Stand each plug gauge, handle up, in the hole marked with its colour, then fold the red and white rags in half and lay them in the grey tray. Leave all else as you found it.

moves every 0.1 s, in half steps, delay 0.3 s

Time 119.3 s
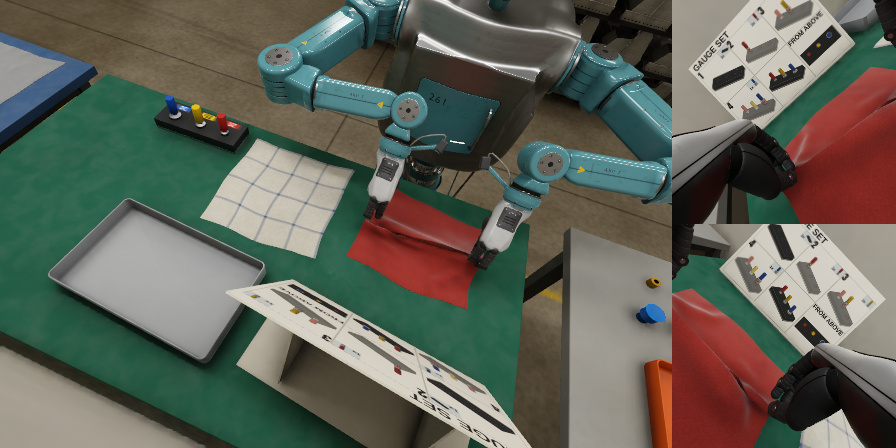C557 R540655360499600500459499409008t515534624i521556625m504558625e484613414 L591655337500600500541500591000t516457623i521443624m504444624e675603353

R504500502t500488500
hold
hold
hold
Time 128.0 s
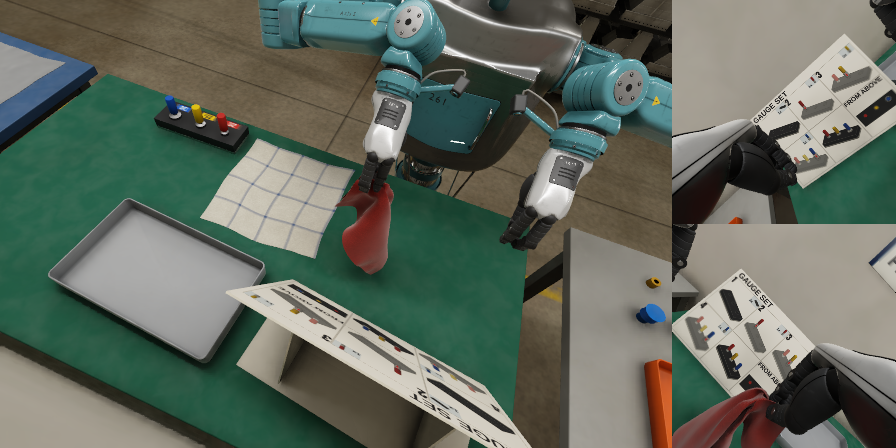C557 R527606338495599486465486408002t515530624i521544623m505549624e486584414 L579606318495599486535515592000t515456624i521446625m504449625e662580352

hold
hold
hold
hold
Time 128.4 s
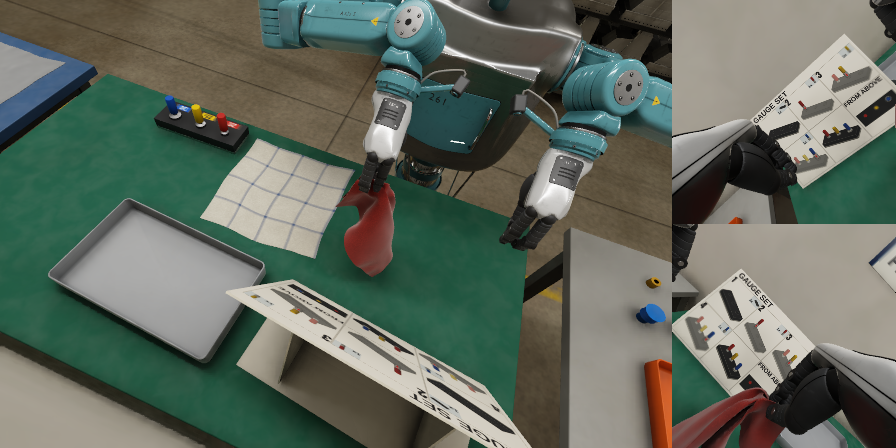C557 R527606338495599486465486408002t515530624i521544623m505549624e486584414 L579606318495599486535515592000t515456624i521446625m504449625e662580352

hold
hold
hold
hold
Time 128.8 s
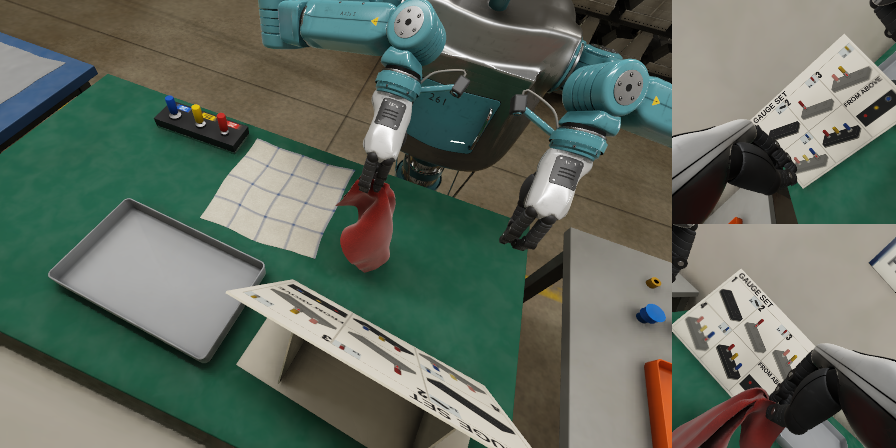C557 R527606338495599486465486408002t515530624i521544623m505549624e486584414 L579606318495599486535515592000t515456624i521446625m504449625e662580352

hold
hold
hold
hold
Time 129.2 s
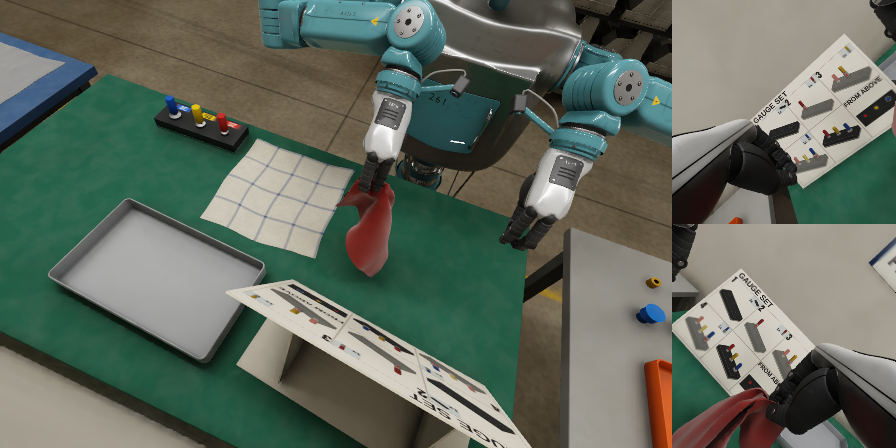C557 R527606338495599486465486408002t515530624i521544623m505549624e486584414 L579606318495599486535515592000t515456624i521446625m504449625e662580352

hold
hold
hold
hold
